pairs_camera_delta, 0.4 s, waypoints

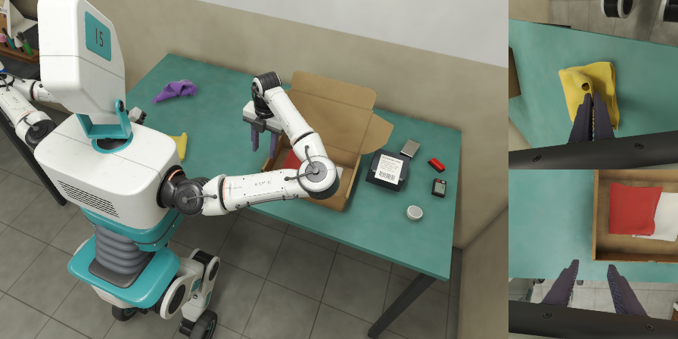R 32 -61 1140, -1 63 77, 87 39 -31, 51. L -359 -96 1352, 64 52 57, -77 36 53, 4. Base. Camera 1018, 1 -63 -77

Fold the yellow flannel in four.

R: position x=+0 y=+0 z=+0 | L: position x=-1 y=+2 z=+0 rotation rx=+0.0 ry=-0.2 rz=-0.3 grip=+5 | base forward=+0 left=+0 turn_left=+0.0
